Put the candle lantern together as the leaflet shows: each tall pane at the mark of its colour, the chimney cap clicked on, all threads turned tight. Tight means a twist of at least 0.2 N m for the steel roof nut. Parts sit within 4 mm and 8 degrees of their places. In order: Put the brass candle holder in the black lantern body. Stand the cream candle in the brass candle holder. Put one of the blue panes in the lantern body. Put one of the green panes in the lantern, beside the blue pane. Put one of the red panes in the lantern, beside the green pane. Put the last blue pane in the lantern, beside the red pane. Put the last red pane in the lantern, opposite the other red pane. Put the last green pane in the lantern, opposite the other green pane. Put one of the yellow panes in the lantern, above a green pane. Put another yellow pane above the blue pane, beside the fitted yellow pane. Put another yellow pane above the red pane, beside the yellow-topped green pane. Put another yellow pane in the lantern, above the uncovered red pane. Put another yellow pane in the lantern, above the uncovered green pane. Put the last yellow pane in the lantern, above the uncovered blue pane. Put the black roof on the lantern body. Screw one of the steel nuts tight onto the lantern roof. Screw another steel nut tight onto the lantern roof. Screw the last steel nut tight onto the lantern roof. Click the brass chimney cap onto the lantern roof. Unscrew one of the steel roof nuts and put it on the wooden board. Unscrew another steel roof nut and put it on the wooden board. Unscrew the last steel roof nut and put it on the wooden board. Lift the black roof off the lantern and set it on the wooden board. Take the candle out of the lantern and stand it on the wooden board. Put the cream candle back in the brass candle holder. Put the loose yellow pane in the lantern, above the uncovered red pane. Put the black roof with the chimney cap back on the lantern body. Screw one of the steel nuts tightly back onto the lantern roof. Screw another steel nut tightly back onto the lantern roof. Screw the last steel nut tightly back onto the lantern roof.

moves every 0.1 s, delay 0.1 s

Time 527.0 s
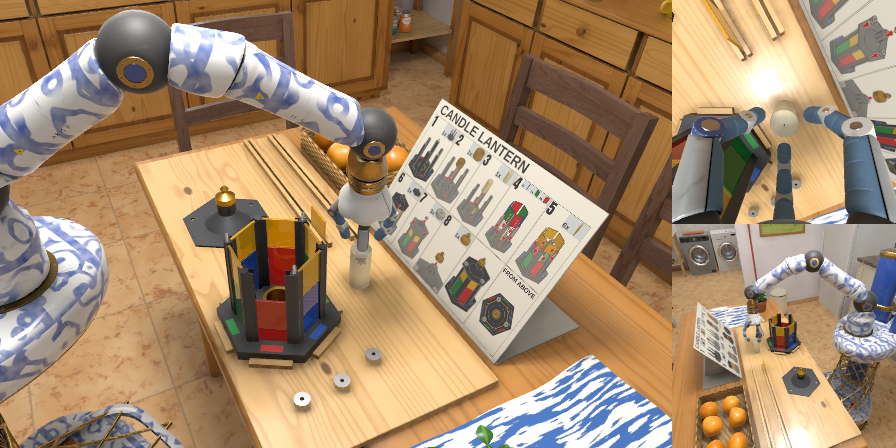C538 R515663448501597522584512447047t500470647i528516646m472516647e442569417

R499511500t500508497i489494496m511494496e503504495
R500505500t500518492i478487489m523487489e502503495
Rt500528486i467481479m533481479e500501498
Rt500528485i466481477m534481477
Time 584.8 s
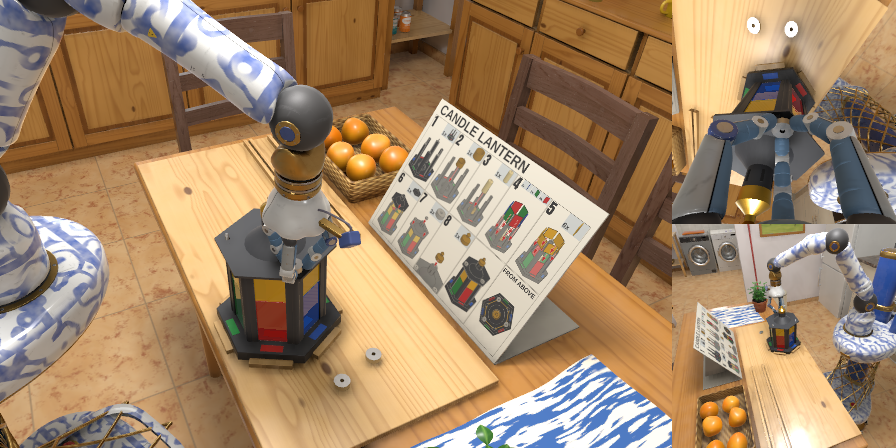C538 R489641407495599511404498473020t500482645i514509645m482508646e420548422

R500497500500501500500
R500494501501496500500t500499500
R500493501501477499500
R501494501501457498500
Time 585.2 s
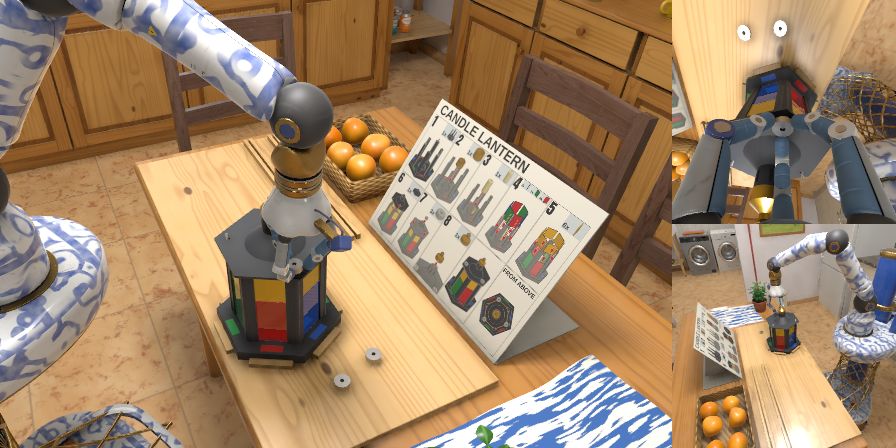C538 R488639407495599512402497479024t500480645i515510645m480508646e420548423

R500497500502448497500i502501500m500501500
R500499500503446495500t500498501i504501502m500503501
R500500500505447493500t500501500i499498500m504501499
R499500500506447492500t500499501i503501502m501502501
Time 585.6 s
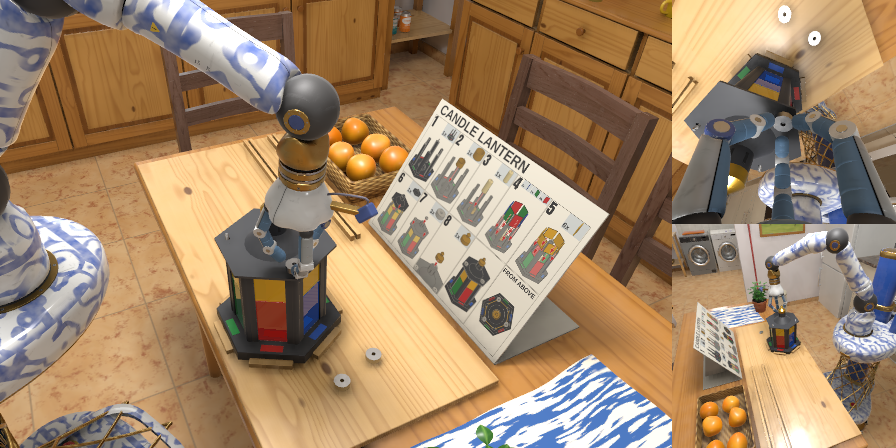C538 R489638407493599509441503419025t500479646i516510645m481509646e420547420

R500500500505447493500t500503500i497498499m504498499
R500500500504446494500t500499501i502501501m499501501
R500500500503446494500
R499499500503447494500
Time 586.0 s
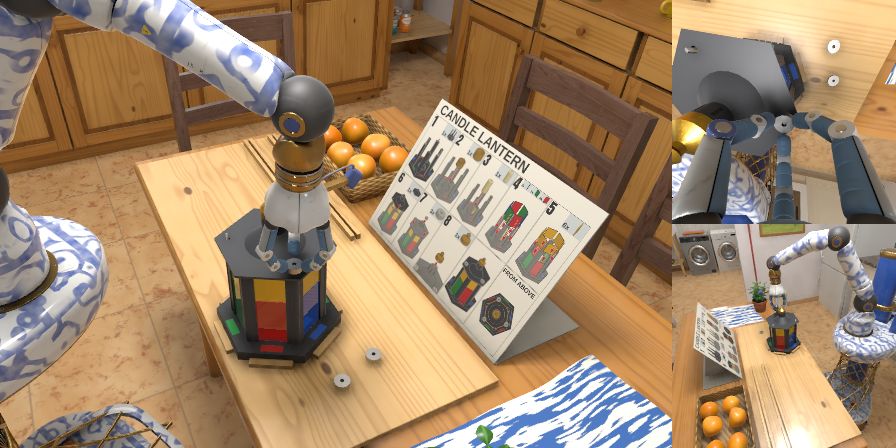C538 R489638407495599511520512403023t500480646i516509646m483510646e418546415

R500499500503447494500e498499488
R501500500504447494500i501501500
R500500500504447494500
R500500500503447494500
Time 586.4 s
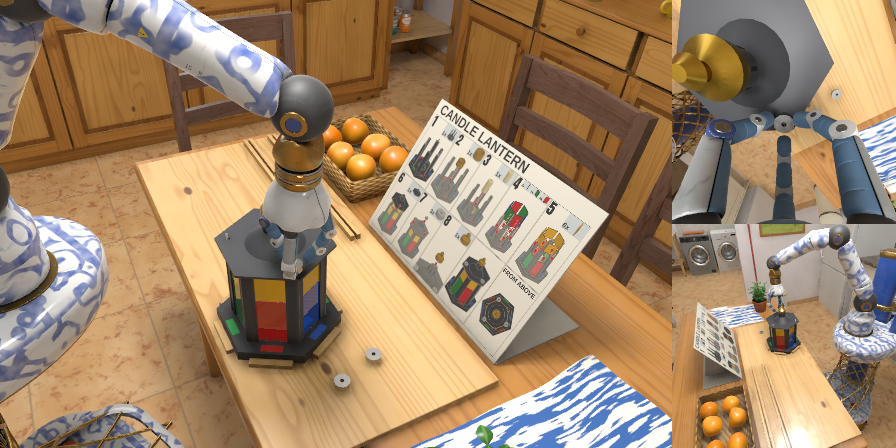C538 R489638407495599511585510449027t500478647i518510647m482511646e417546410

R500500500503446494500
R500500500503446494500
R500500500503447494500
R500499500503447494500
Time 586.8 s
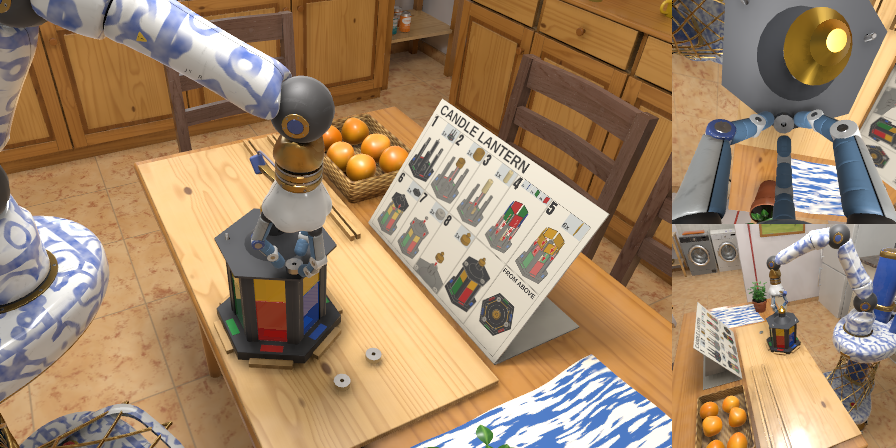C538 R489638407495599511596502528027t500478647i519511646m482511646e417546407

R500499501503447494500
R500500500503447494500
R500500500503447494500
R500500500503447494500
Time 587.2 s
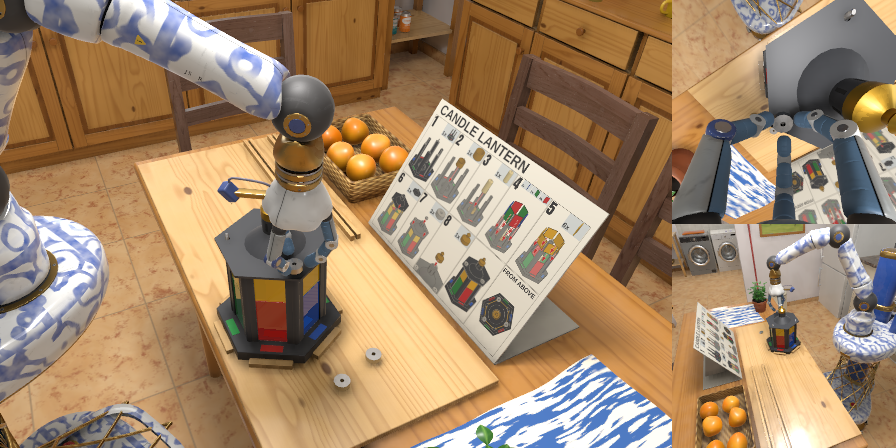C538 R489638407495599511545492589027t500478647i519511646m482511646e417546403

R499500501503446494500
R500500501503446494500
R500500500503447493500e498502486
R500500500504447493500
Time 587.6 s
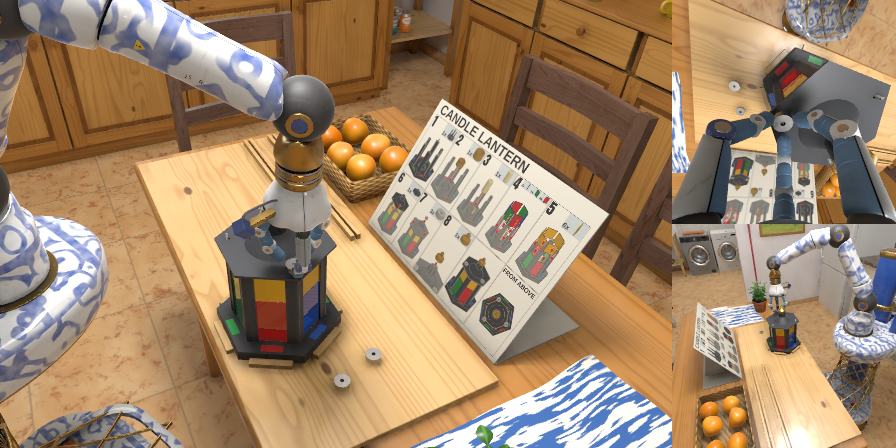C538 R488638407494599511464488593027t500478647i519511646m482511646e416547400

R500499500503447494500
R500499500503451494500
R500500500502469496500
hold
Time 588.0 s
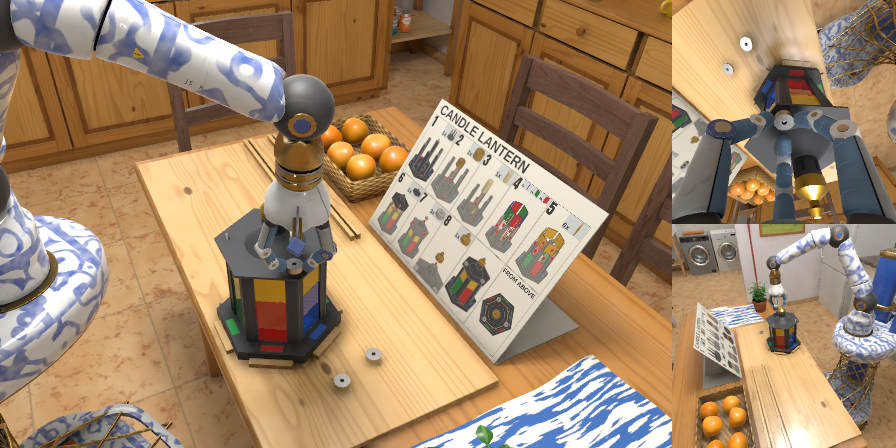C538 R489638407495599511408491539027t500478647i519511646m482511646e416548394

hold
hold
hold
R500504500
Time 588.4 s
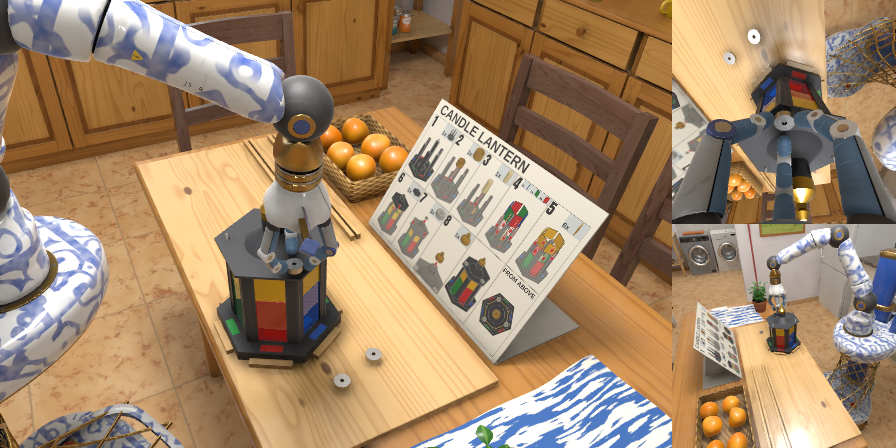C538 R489638407495599511405492530027t500478647i519511646m482511646e416548393

R500507500t500503500i498499500m502499500
R500507500t500504499i496498499m504498499
R500504500t500513494i485491492m515491492
Rt500502500i498498500m502499500
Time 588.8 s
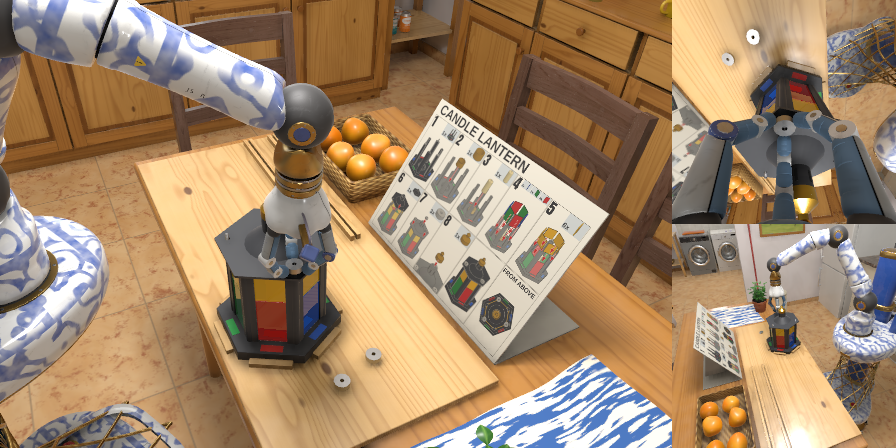C538 R489640407495599511405492530023t500481646i517510646m483510646e417549393

R500501500500503501500t500506497i492495496m508495496
R500500500499522503500t500513494i483490491m517490491
R500501500497543505500t500520489i475486484m524486484
R500501499497552506500t500518491i477487485m522487486
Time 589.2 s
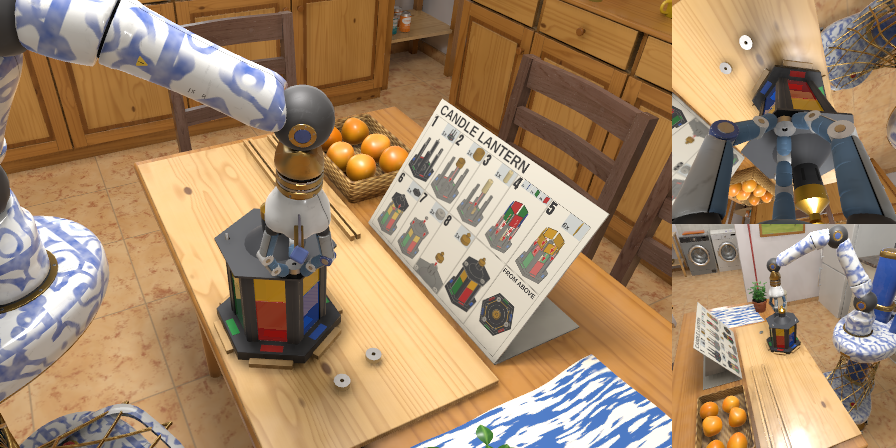C538 R489641407495599511415490552019t500483645i516509646m485508645e417548394

R499500499497554506500m521489487
R499500500497554507500t500516492m520489487
R499500500497554507500i478487486
R499500500497553507500m520489488
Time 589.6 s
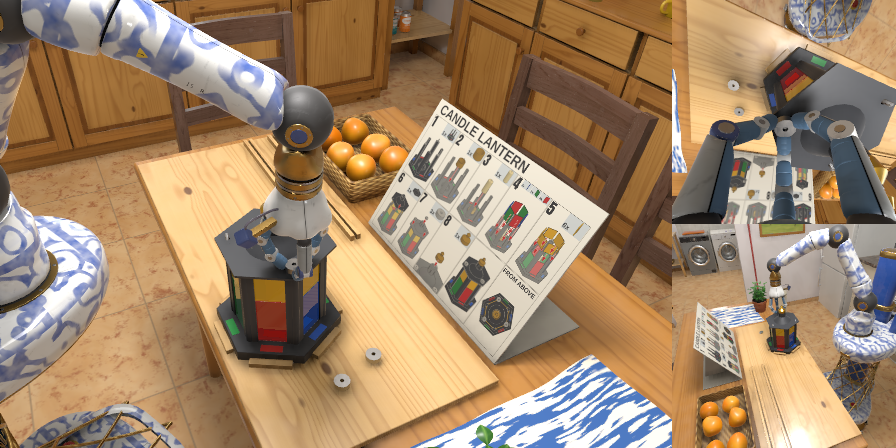C538 R489641407495599511481488598018t500483645i516509646m486508645e417547399

R499500500497553507500m519490489
R499500500497554507500
R499500501497554506500
R500500501497553506500
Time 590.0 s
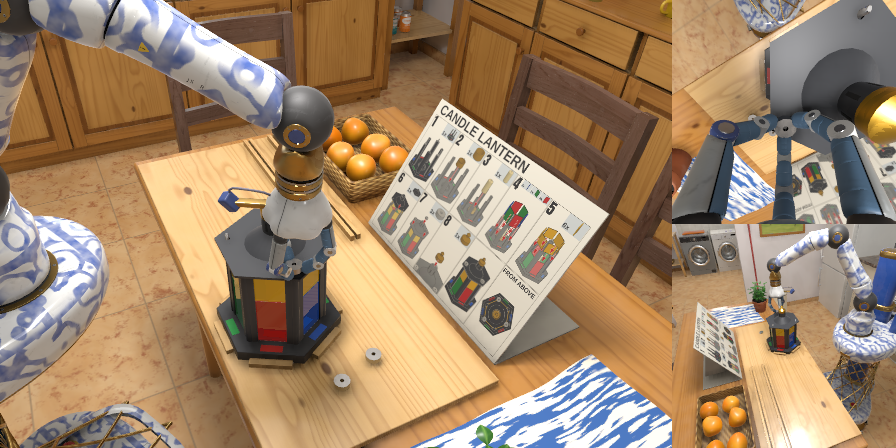C538 R489641407495599511560494580018t500483645i517509646m486508645e418547404

R500500501497553507500e502500506
R500500501498554507500
R500500501498554506500t500516492i476489486m517491491
R500500501497553506500
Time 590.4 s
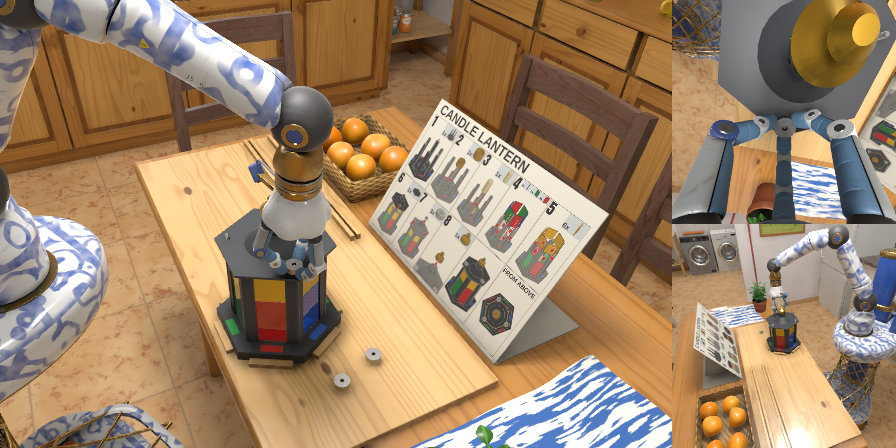C538 R488641407495599511599504510018t500483646i517508646m487508644e418546407

R500500501497553507500
R501500501497554507500i478490487m517493492
R501500500497554506500
R501500500497553506500t500515493i480491488m517494492
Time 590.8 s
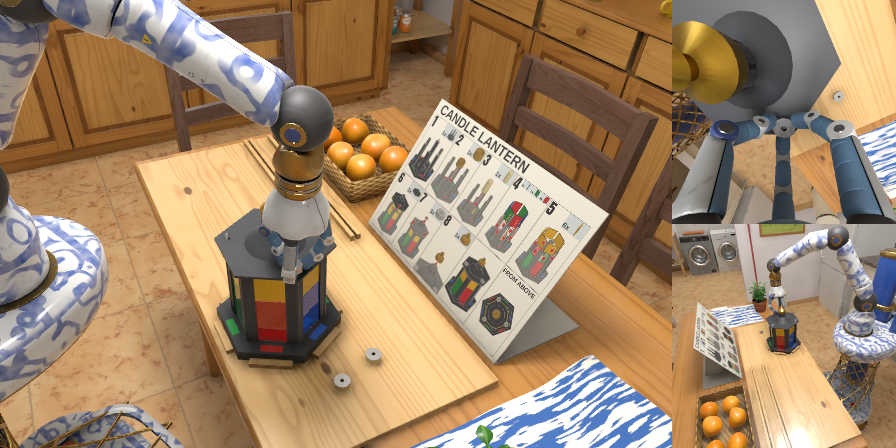C538 R488641407495599511574511434019t500482646i516508646m486507645e419546412

R501500500497553506500m516494492
R501500500497554506500i481491490m516495492
R501500500497554506500i483491490e501501506
R501500499497553506500t500514493i483491491
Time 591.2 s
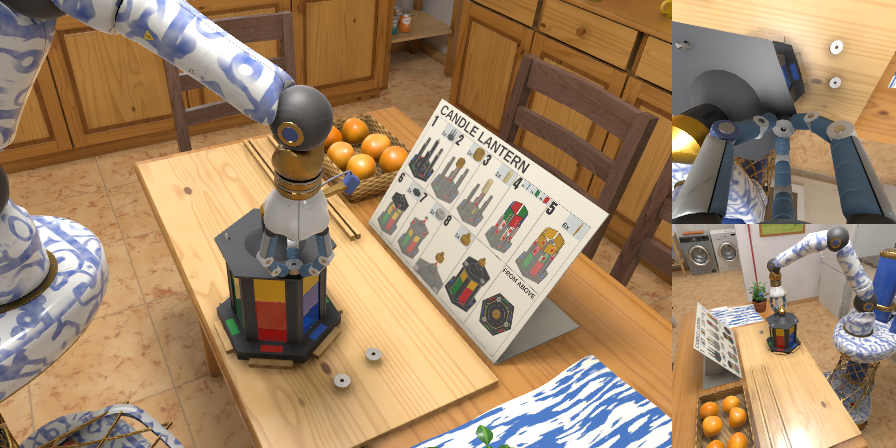C538 R488641408495599511501511401019t500482646i515509645m484507645e419547416

R501500499497553506500i484491491m517496492
R501500499497554506500t500513493
R501500498497554506500t500510495i489493494m512496494
R501500498497553506500t500503499i496497498m505498498
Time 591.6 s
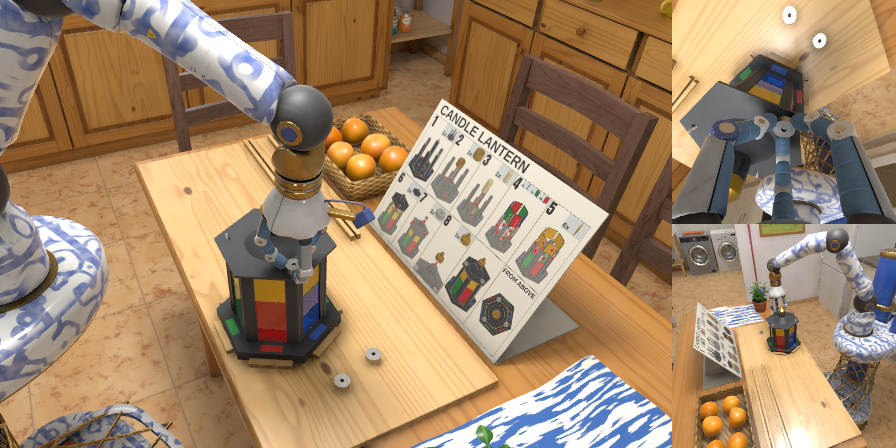C538 R488641408495599512427504431019t500483646i515509645m484508646e420547420

R500500498497550506500t500499500i501500500m500500499
R500500498498531504500t500498500i501500500m499500499
R500499499499510501500t500498500i501501500m499500499
R500497499t500498500i502501500m499500500
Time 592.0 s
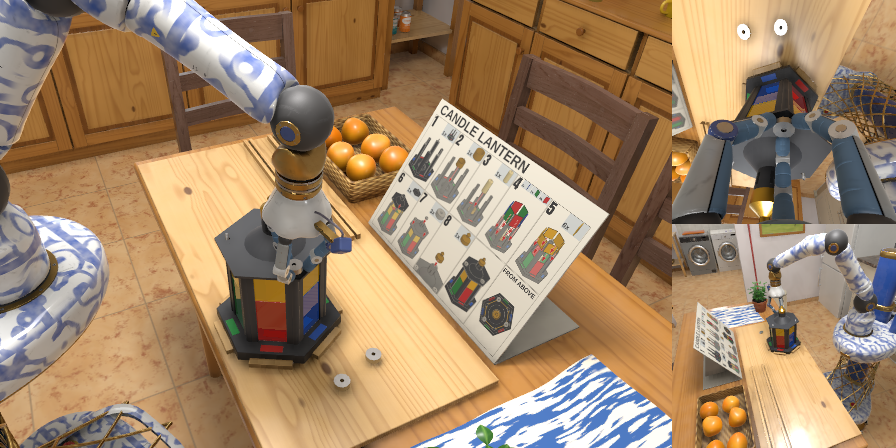C538 R489641407495599512402497482023t500480646i516509645m481509646e421548424

R500495500500496500500t500498500
R500494500500477500500i501500500
R500494501501457498500t500498500i501500500m500501500
R500497501502448497500i501501501m499502500
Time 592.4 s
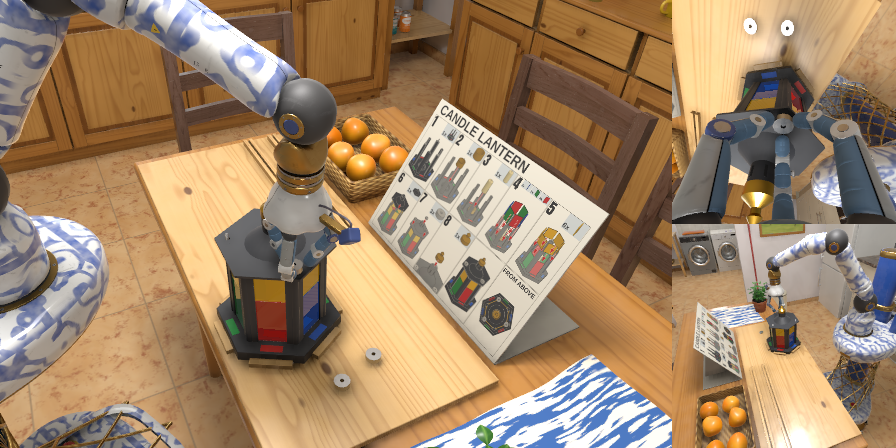C538 R488639407493599510409498459026t500478646i518510645m481509646e421548423

R500499500503446495500t500499500i502501501m501502500
R500500500505447493500t500501500i501501501m500501500
R500499500506447493500
R500499500505446493500
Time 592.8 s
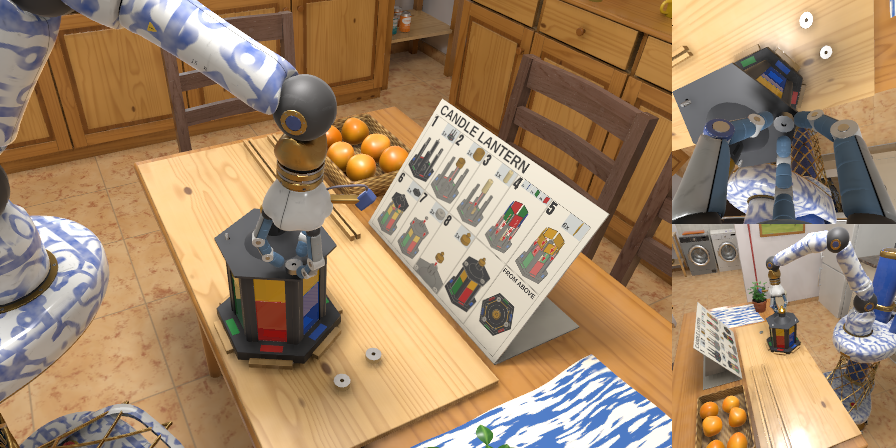C538 R488638407494599510467507406028t500478646i519511646m481511646e419547420

R500500500504446494500
R499500500503447495500
R500500500503447495500
R500500500504447494500
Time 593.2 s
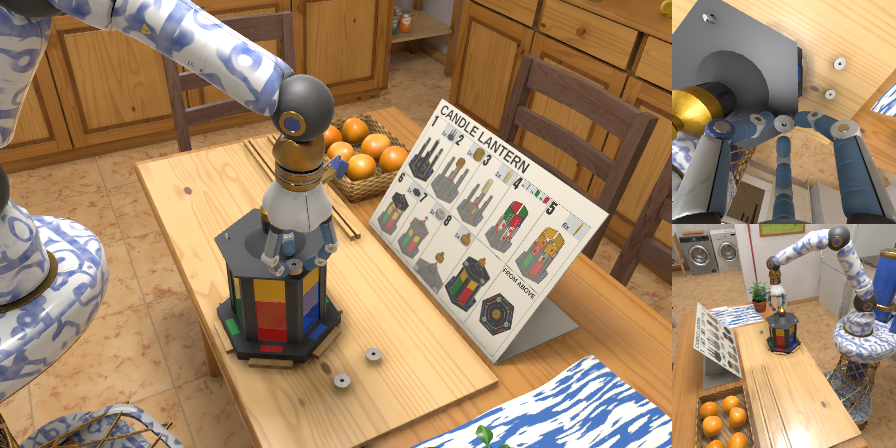C538 R488638407495599510548511413028t500478646i519511646m481510646e418546415

R500500500504447494500e498499487
R500500500503446494500
R500500500503447494500
R500500501503447495500
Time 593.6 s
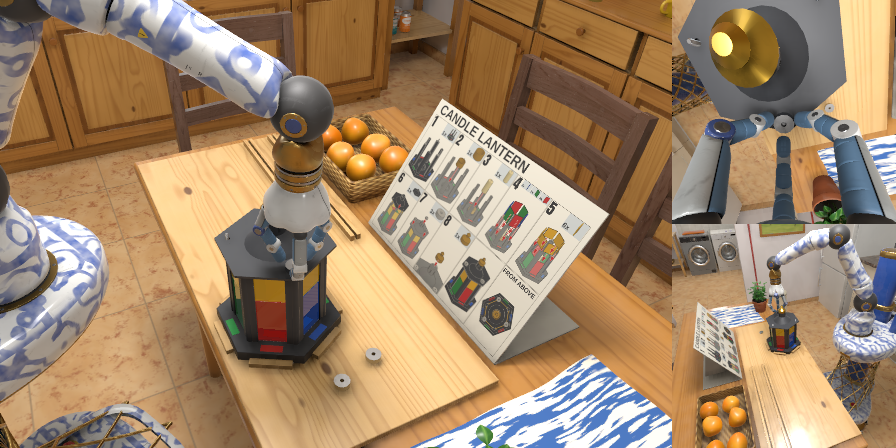C538 R488638407495599510597507476028t500478646i519511646m481510646e417546411

R500499500503447495500
R500499500503447494500
R500500500503446494500
R500500500503446494500
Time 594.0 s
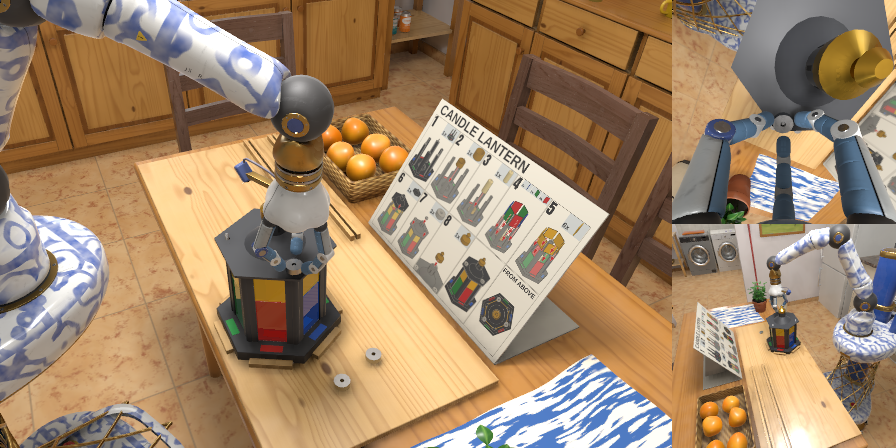C538 R488638407495599510584498555028t500478646i519511646m481510646e417546407

R500500500503447495500
R500500500503447495500
R500500500503447494500
R500500501504447494500
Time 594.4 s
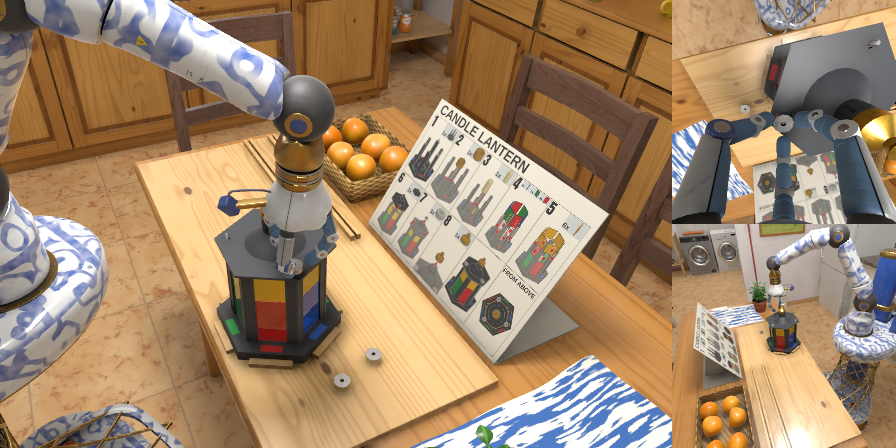C538 R489638407495599510516491598028t500478646i519511646m481510646e417546403

R500499501503446494500
R500500500503446494500
R499500500503447494500
R500500500503447494500e498503486
